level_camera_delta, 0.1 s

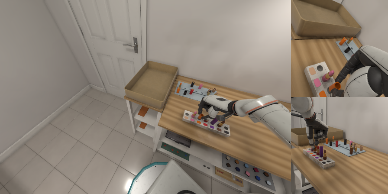R 352 533 323, 0 100 2, -16 -2 99, 6, tips 22 47 176, 22 84 178, 9 64 89, -15 61 79, -31 59 72. Base. Camera 611, 0 75 66, 100 0 0

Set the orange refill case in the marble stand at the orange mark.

R501503500499500500494t501511497i502490496m500500500r500500500l501500500 B500500500
